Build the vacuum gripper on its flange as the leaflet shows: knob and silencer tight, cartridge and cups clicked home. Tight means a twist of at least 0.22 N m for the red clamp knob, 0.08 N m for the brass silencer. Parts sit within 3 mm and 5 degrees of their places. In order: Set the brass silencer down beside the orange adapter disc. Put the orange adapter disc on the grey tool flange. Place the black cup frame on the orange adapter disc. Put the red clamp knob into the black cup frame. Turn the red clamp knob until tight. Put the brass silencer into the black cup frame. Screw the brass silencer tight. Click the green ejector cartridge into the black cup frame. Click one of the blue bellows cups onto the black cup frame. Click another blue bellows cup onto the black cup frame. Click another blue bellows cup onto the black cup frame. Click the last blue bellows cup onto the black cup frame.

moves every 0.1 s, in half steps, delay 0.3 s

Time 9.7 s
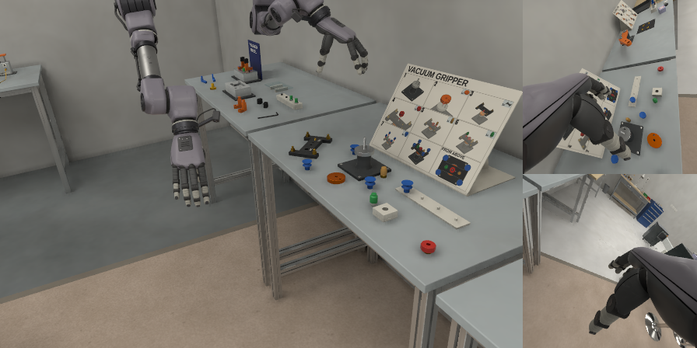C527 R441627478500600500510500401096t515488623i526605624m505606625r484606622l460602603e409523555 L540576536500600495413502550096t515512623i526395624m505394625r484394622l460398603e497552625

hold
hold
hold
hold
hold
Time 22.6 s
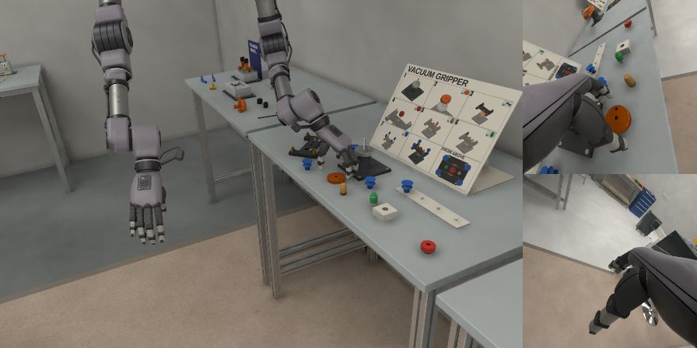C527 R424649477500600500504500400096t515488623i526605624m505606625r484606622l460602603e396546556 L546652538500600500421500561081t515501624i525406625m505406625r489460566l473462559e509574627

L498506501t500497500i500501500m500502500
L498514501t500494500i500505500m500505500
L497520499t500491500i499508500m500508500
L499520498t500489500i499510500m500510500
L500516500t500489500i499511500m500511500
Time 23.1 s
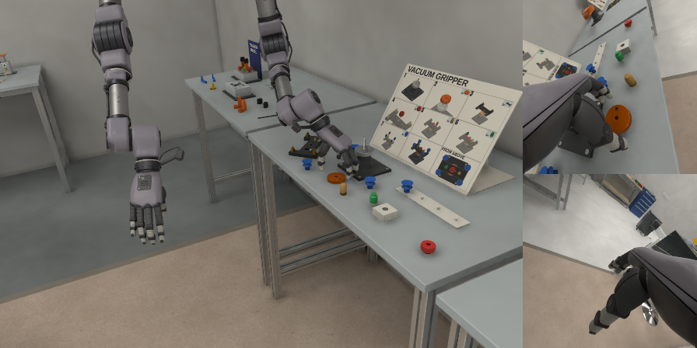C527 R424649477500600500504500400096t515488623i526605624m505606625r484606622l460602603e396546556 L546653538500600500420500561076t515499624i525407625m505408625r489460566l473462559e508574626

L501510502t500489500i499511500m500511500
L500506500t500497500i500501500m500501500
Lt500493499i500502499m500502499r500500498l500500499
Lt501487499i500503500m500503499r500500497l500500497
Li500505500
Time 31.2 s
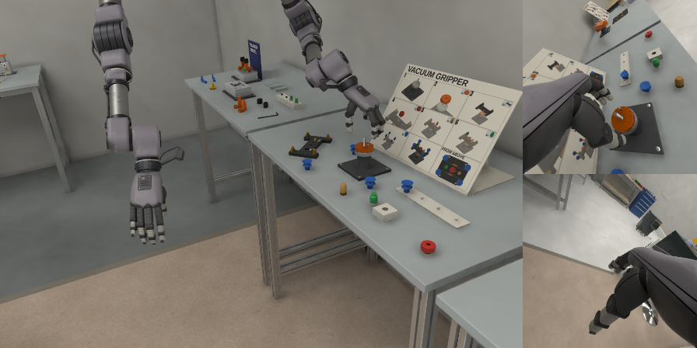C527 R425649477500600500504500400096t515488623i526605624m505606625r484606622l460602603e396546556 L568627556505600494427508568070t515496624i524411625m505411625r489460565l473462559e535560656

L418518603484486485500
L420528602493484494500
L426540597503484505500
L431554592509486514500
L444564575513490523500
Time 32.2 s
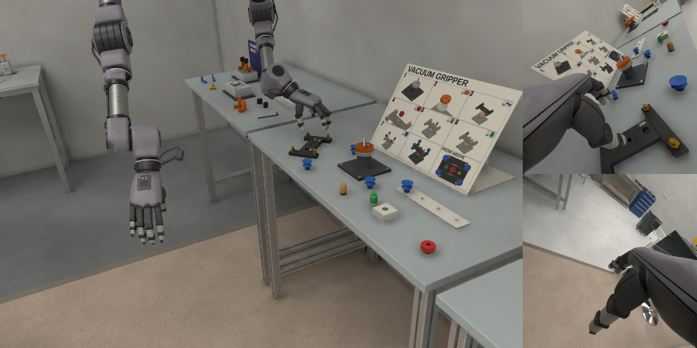C527 R424649478500600500504500400096t515488623i526605624m505606625r484606622l460602603e396546556 L537640598517598488415521548070t515496624i524411625m505411625r489460566l473462559e500553682

L500510500505500506500
hold
hold
hold
hold
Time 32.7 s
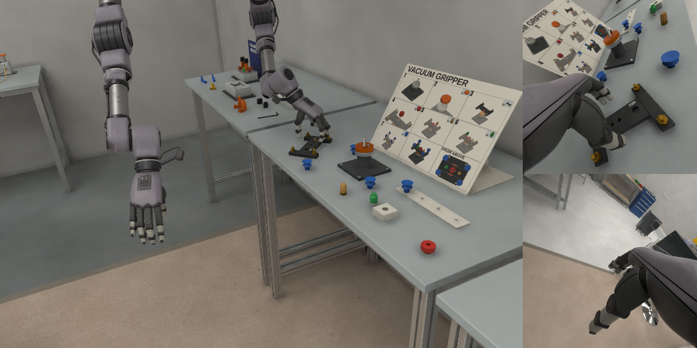C527 R424649477500600500504500400096t515488623i526605624m505606625r484606622l460602603e396546556 L535649600500600499412500548070t515496624i524411625m505411625r489460566l473462559e501555679

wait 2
L498504501t500495500i500504500m500504500
L498510501501498502500t500492500i499507500m500507500
L498520501t500489500i499510500m500510500
L499526498t500489500i499510500m500510500
L497528499t500489500i499511500m500511500
L498526501t500494500i500503500m500507500
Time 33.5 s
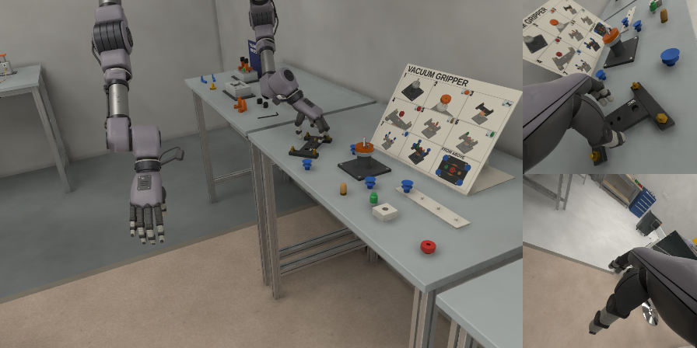C527 R424649477500600500504500400096t515488623i526605624m505606625r484606622l460602603e396546556 L535651600500600500412499547056t515489624i524418625m505417625r489460566l473462559e501556678

L500520500t501493499i500504499m500504499r500500499
L501516502t501495499r500500498l500500499
Lt501492499i500505500m500504499r500500497l500500498
Lt501491499i500505500m500505499
Lt501489498r500500498l500500498
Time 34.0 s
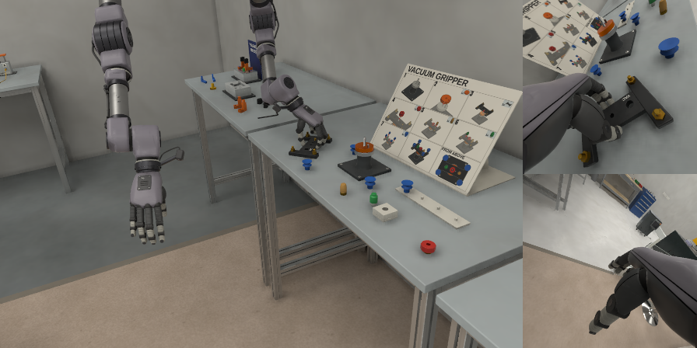C527 R424649477500600500504500400096t515488623i526605624m505606625r484606622l460602603e396546556 L535656600500600500412500548041t515481624i523425625m505425625r489460566l473462559e501558675

L498504501t501487498i500506499m500506499
Lt501486498i499507499r500499498l500499498
Lt501485498i499508499m500507499
Lt501484497m500507498
L498502501t501483497i499509499m500508498r500500499
L498496501t501481496i499509498m500509498l500500499
L498484501
L500464500t502479495i499510498m500510497r500500499
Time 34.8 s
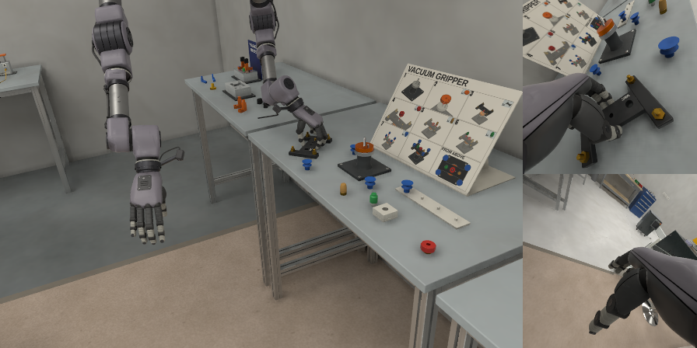C527 R425649477500600500504500400096t515488623i526605624m505606625r484606622l460602603e396546556 L535656600500600500412500548039t515481624i523426625m505426625r488459561l473461555e501558675

L505442496
L514424482t503477494i499511497m500511496l500500499
L527410468
L544410444t503475493i499513497m500512496r500499499
L558416426
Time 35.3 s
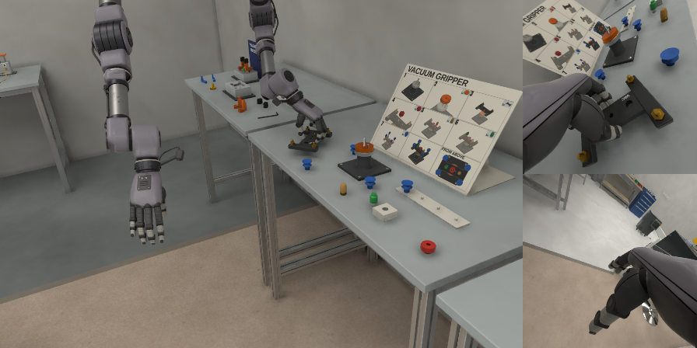C527 R424649477500600500504500400096t515488623i526605624m505606625r484606622l460602603e396546556 L536646599499600500412499547039t514480624i523427625m505426625r488459560l473461554e502555679

L569430408t503473493m500513496r500499499l500499499
L575446401
L577468400499506498500t503471491i499515497m500514495r500500499
L577484400499512498500
L574494403499526498500t503469490i499516496m500515495r500500499
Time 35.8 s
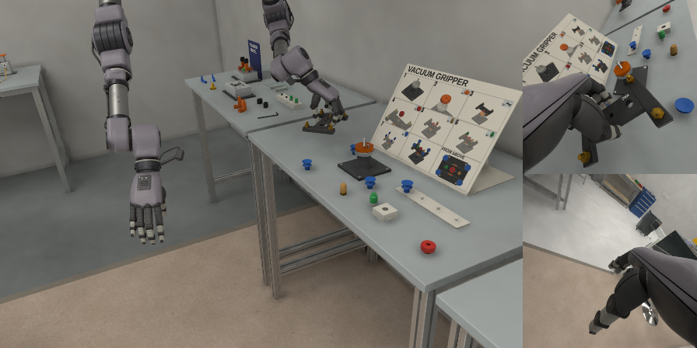C527 R424649477500600500504500400096t515488623i526605624m505606625r484606622l460602603e396546556 L548628582499600500412499548039t515480624i523426625m505426625r488458558l472461553e515556675

L569496408499540498500
L558496426499556498500t503467489i499517496m500516494r500499499l500500499
L542496447500568500500
L524498471500574500500
L513498485497576499500t504468490r500500499l500499499
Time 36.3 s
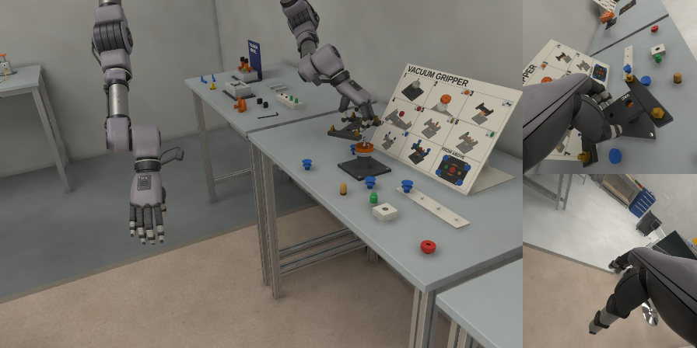C527 R424649477500600500504500400096t515488623i526605624m505606625r484606622l460602603e396546556 L567625557500600500425500566038t515479624i523426625m505426625r488458557l472460552e537559655

L505498497497576499500t504470491m500516495
L501498502500576500500i499516497m500515495
L500498500500578500500t503471491i499515497
L500498500501576502500t503472492
L501498502501576502500t503473492i499514497m500514496
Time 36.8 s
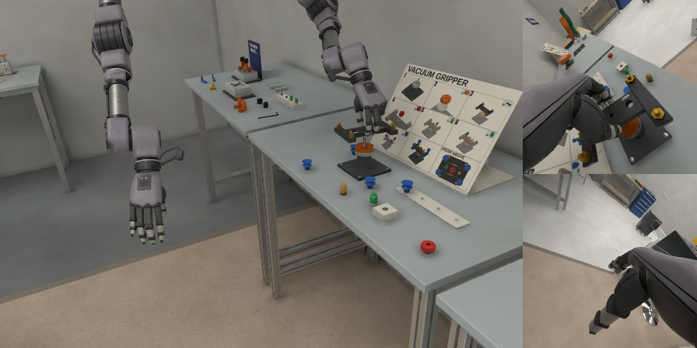C527 R424649478500600500504500400096t515488623i526605624m505606625r484606622l460602603e396546556 L571625552500600501488500599038t515479624i523427625m505426625r488457556l472459551e557546650

L501498502500576500500m500513496
L498498501498578501500t503474493
L498498501499578503500
L497498499501576502500
L498498501501572502500
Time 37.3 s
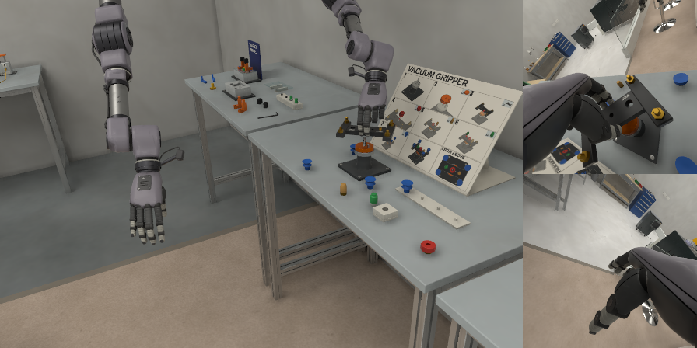C527 R424649477500600500504500400096t515488623i526605624m505606625r484606622l460602603e396546556 L572625552501600500552499585038t515479624i523426626m505426625r488457556l472459551e567538639

L496500502501560502500t503475493i499513497
L499502503503546501500t503474493
L499506503503530501500i499514497
L496508502503514501500t503472492m500514495
L499506503502506499500i499515497
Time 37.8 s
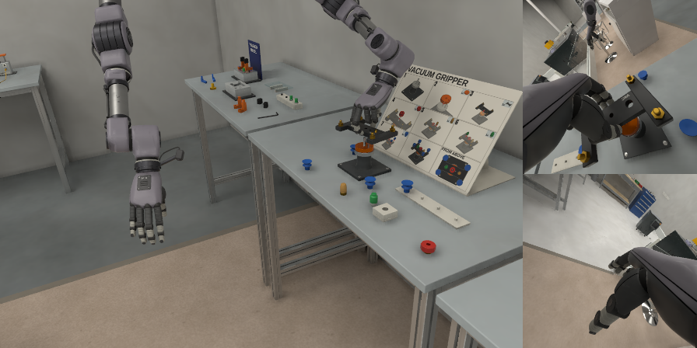C527 R424649477500600500504500400096t515488623i526605624m505606625r484606622l460602603e396546556 L571625551500600499588500547039t515480624i523426626m505426625r488457556l472459551e565543628

hold
L500500500
hold
hold
hold
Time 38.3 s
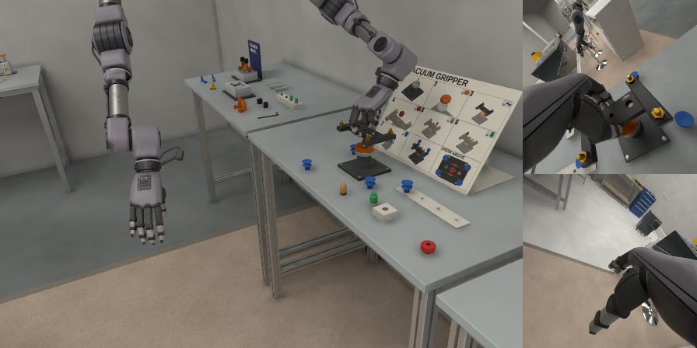C527 R424649477500600500504500400096t515488623i526605624m505606625r484606622l460602603e396546556 L571627552500600500593500538038t515480624i523426626m505426625r488457556l472459551e562546623

hold
Lt502473493
hold
hold
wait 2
Lt503473492i499513497m500513496
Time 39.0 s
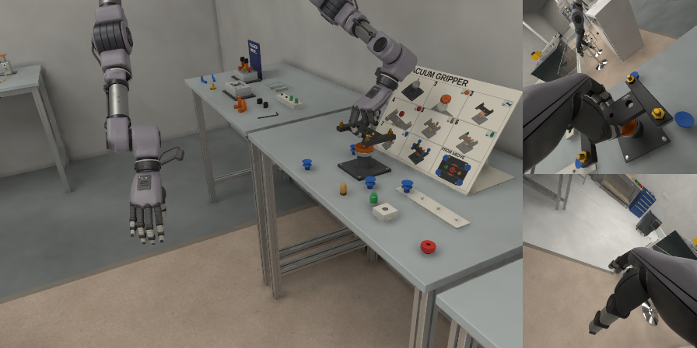C527 R424649477500600500504500400096t515488623i526605624m505606625r484606622l460602603e396546556 L571627552500600500593500538038t515480624i523427626m505427625r488457556l472459551e562546623

L502500499
L502502499
L502504499t503472492i499514497
L500504500
L500504500
L500504500
L499504498
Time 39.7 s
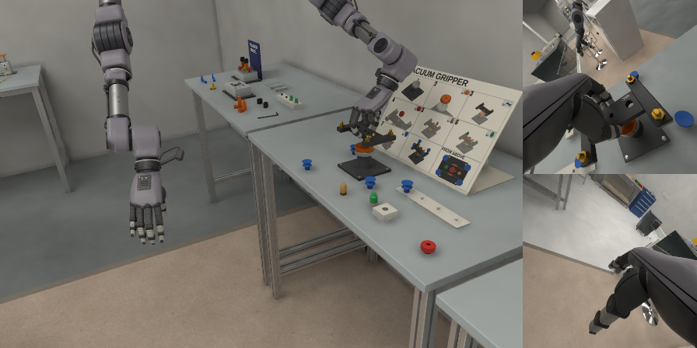C527 R424649477500600500504500400096t515488623i526605624m505606625r484606622l460602603e396546556 L571628552500600500593500538038t514480624i523427626m505426625r488457556l472459551e561547623

L499504498
L500504500
L502504499
L502504499498500501500
L502506499
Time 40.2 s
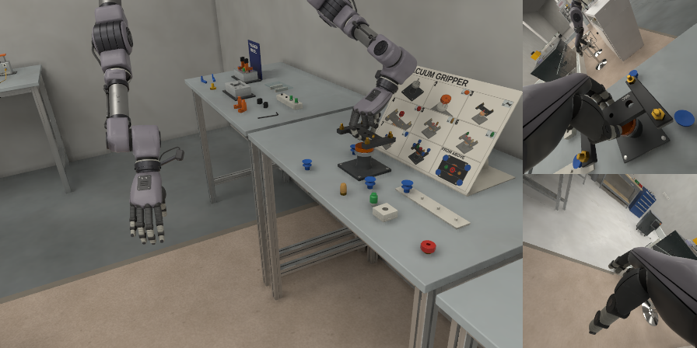C527 R424649477500600500504500400096t515488623i526605624m505606625r484606622l460602603e396546556 L571629552500600500593500538038t514480624i523427626m505426625r488457556l472459551e560548622

L500508500
L500510500
L502510499
L502510499500498500500
L502508499500496500500
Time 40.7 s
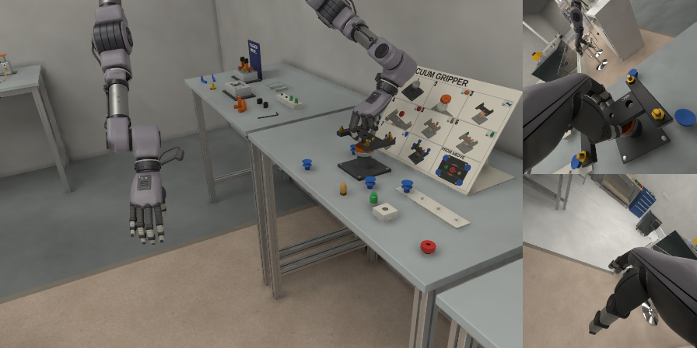C527 R424649477500600500504500400096t515488623i526605624m505606625r484606622l460602603e396546556 L571631552499600500593501538038t514480624i523427626m505426625r488457556l472459551e559549621

L502508499
L500510500
L502512499
L502496499
hold
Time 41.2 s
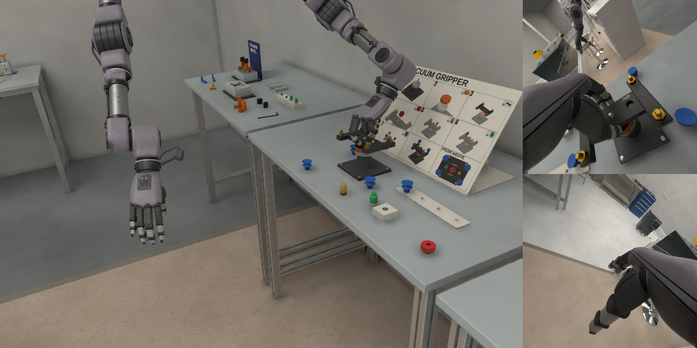C527 R424649478500600500504500400096t515488623i526605624m505606625r484606622l460602603e396546556 L571634552499600500592501539038t515480624i523427626m505426625r488457556l472459551e558550620

hold
hold
hold
hold
L502496499
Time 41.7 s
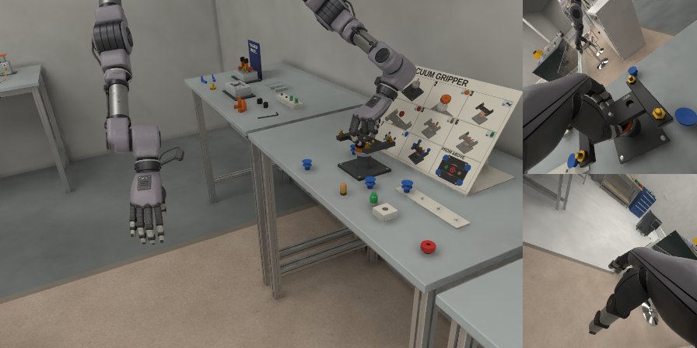C527 R424649477500600500504500400096t515488623i526605624m505606625r484606622l460602603e396546556 L571634552499600500592501539038t515480624i523426626m505426625r488457556l472459551e558550620

L502494499
L502492499
L502490499
hold
hold
hold
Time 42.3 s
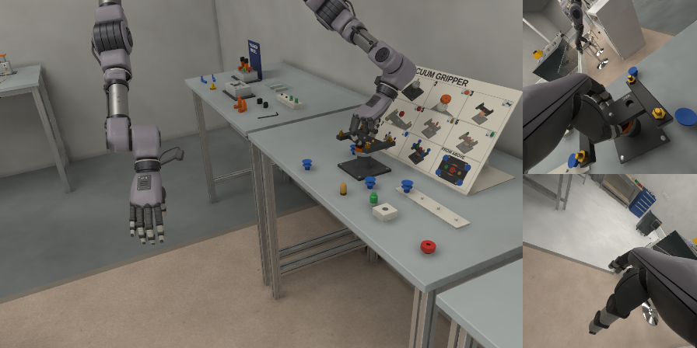C527 R424649477500600500504500400096t515488623i526605624m505606625r484606622l460602603e396546556 L571633552499600500592501539038t515479624i523426626m505426625r488457556l472459551e559549620

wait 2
L502498499502500499500
L502498499504500500500
L501498497505502502500
L501498497506502504500
L501500497
L500504500
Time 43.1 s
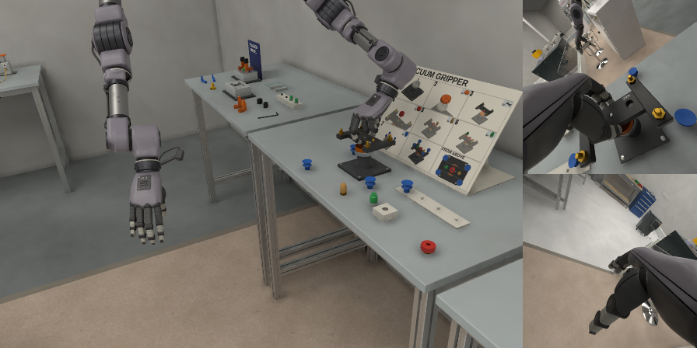C527 R424649477500600500504500400096t515488623i526605624m505606625r484606622l460602603e396546556 L571632552499600501592500539038t515479624i523426626m505426625r488457556l472459551e559550620

L500508500
L500510500500496500500
L502510499
L502508499
L502504499
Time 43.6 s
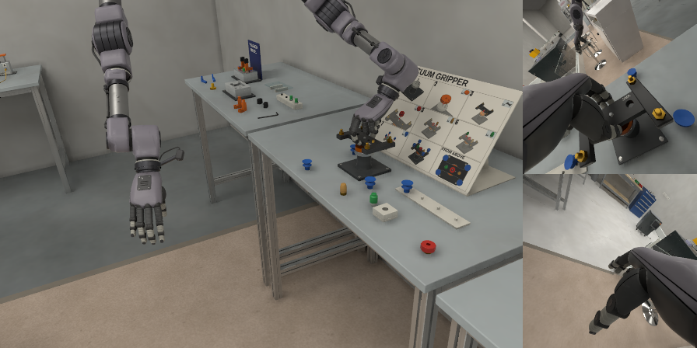C527 R424649477500600500504500400096t515488623i526605624m505606625r484606622l460602603e396546556 L571634552498600504592501539038t515480624i523426626m505426625r488457556l472459551e557551616

L502504499
L502504499
L502504499
hold
L500498500
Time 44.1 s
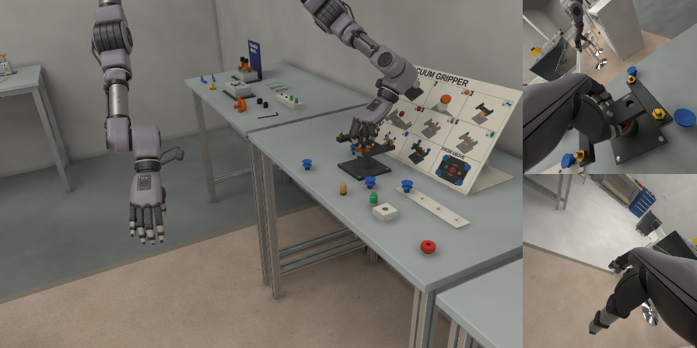C527 R424649477500600500504500400096t515488623i526605624m505606625r484606622l460602603e396546556 L571636551497600504592501540038t515480624i523426626m505426625r488457556l472459551e556551615

hold
L502498499
hold
hold
Lt504472492i499515496m500514496
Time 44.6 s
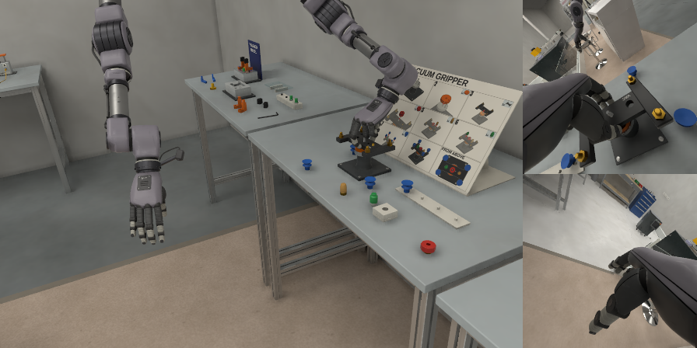C527 R424649477500600500504500400096t515488623i526605624m505606625r484606622l460602603e396546556 L571636551497600504592501540038t515480624i523426626m505426625r488457556l472459551e556551615

L502500499t503481496i499510498m500509498
L502500499500502500500t500496500i500502500m500502500
L502500499500504500500t499500500i500499500m500499500
Lt499500500
L500500500t500500499m500499500
Lt500501500i500499500m500499500
L500498500t500504500i500497500m500497500
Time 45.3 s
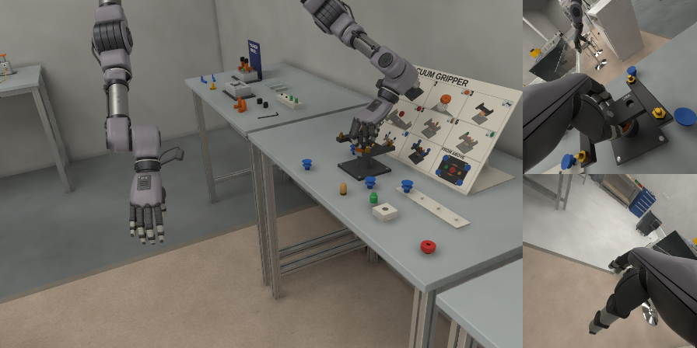C527 R424649477500600500504500400096t515488623i526605624m505606625r484606622l460602603e396546556 L571636551497600504592501538042t515481625i523425626m505425625r488457556l472459551e556551614

L500490500t500507500i501493500m500493500r500502504l500501503
L500478500t500505500i500496500m500495500r500501505l501502505
L501462502499500498500t500502500m500498500r500501505l501502506
L501446502495500494500m500501500r500501505l500502505
L502436504487498486500r500501505
L498436505480498481500r500501504l500500502
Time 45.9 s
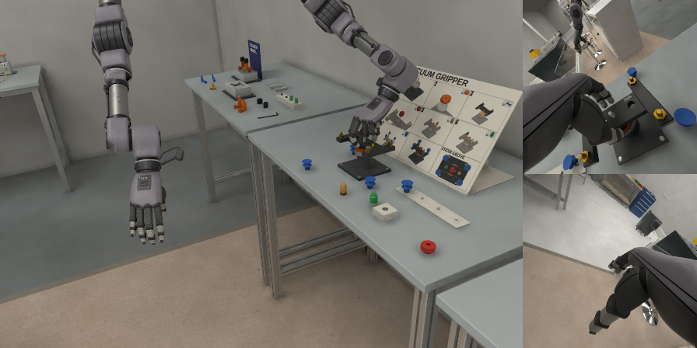C527 R424649477500600500504500400096t515488623i526605624m505606625r484606622l460602603e396546556 L571634551498600504592501538054t515487624i524419626m505418625r488459559l472461553e557551616

L494450507472498473500
L492468506467498471500l500500501
L492486506467500471500
L495496503471500476500
L496500500481500483500
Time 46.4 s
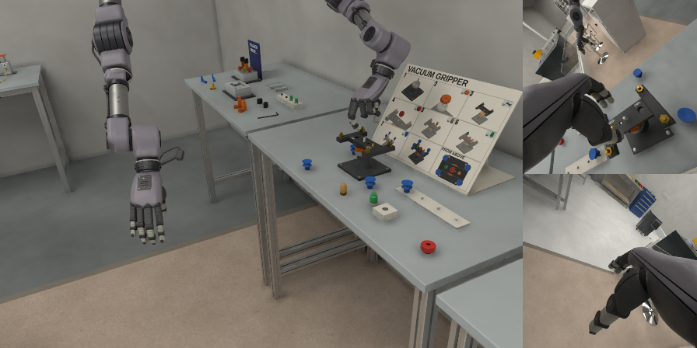C527 R425649477500600500504500400096t515488623i526605624m505606625r484606622l460602603e396546556 L571619552515598488591491540053t515487624i524419626m505419626r489460566l473462559e571532637

L498500501489500490500
L500500500494500496500
hold
hold
hold
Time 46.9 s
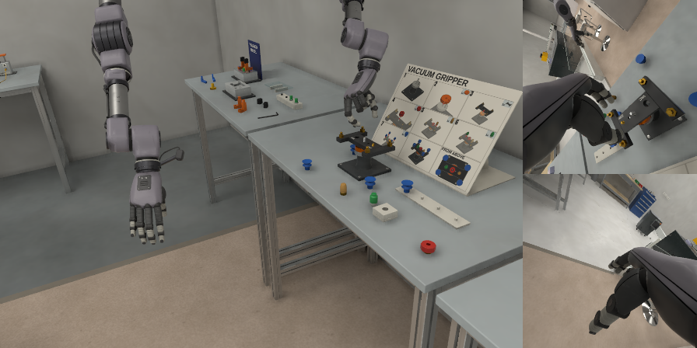C527 R424649477500600500504500400096t515488623i526605624m505606625r484606622l460602603e396546556 L571617552530591471589485543053t515487624i524419626m505419626r489460566l473462559e573526643

B504501500
B512504500
B524509500
B536513500
B547517500
B554520500
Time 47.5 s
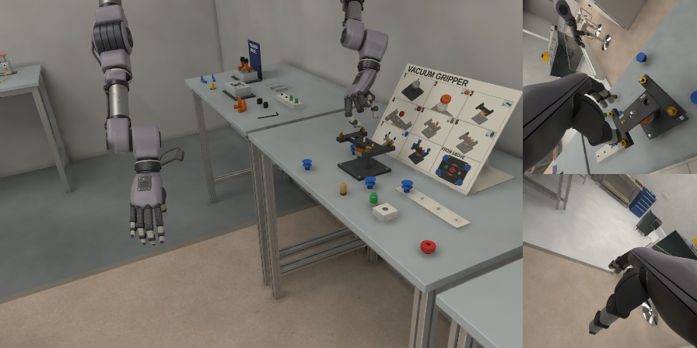C527 R425650475500600500504500400096t515488623i526605624m505606625r484606622l460602603e398546551 L572617549530591470589485543053t515487624i524419626m505419626r489460566l473462559e575526639

B560522500
B563523501
B566524501
B563523500
B559522500
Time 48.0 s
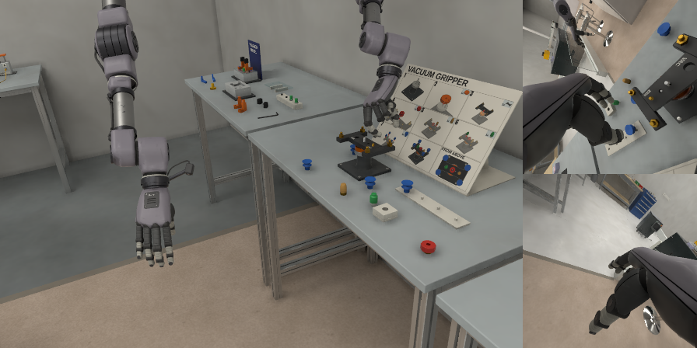C527 R436649449500600500504500400096t515488623i526605624m505606625r484606622l460602603e409546524 L583617524530590470589485543053t515487624i524419626m505419626r489460566l473462559e586526611

B555520500
B548517500
B538514500
B527510500
B515506500
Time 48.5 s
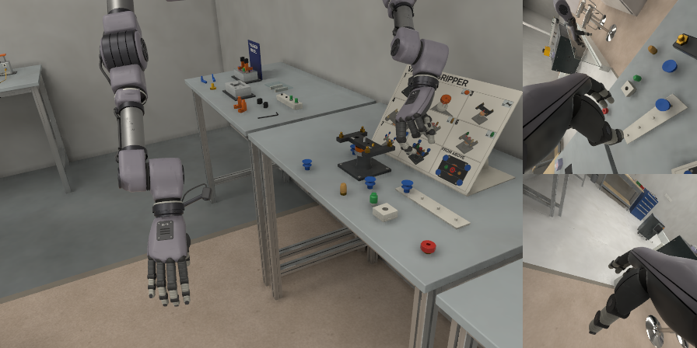C527 R450649418500600500505500400096t515488623i526605624m505606625r484606622l460602603e422546494 L596617492530590470589485543053t515487624i524419626m505419626r489460566l473462559e599526582

hold
hold
hold
hold
hold
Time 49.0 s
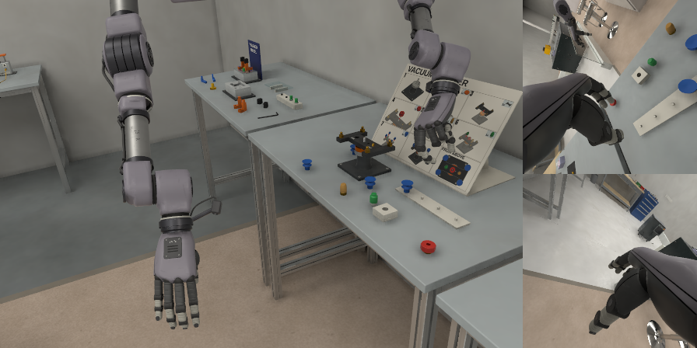C527 R453649409500600500504500400096t515488623i526605624m505606625r484606622l460602603e425546487 L600617483530591470589485543053t515487624i524419626m505419626r489460566l473462559e602526574

hold
L497500493500494500500
L492500484503484501500
L486500469503470501500
L478500453502456499500
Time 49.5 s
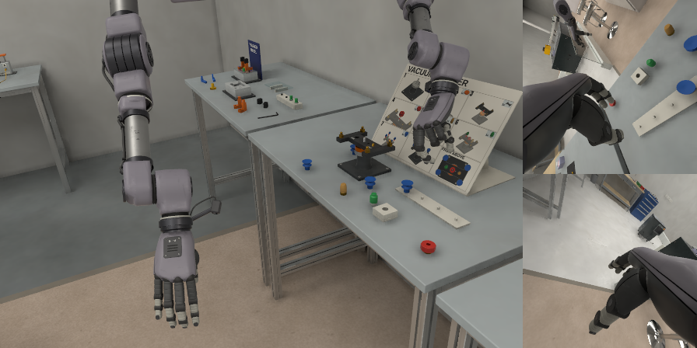C527 R453649409500600500504500400096t515488623i526605624m505606625r484606622l460602603e425546487 L600617483530590470589485543053t515487624i524419626m505419626r489460566l473462559e601527575

L471502438496442500500
L468506427487432501500
L466514423478430504500
L466526423469430505500
L466544423464430508500
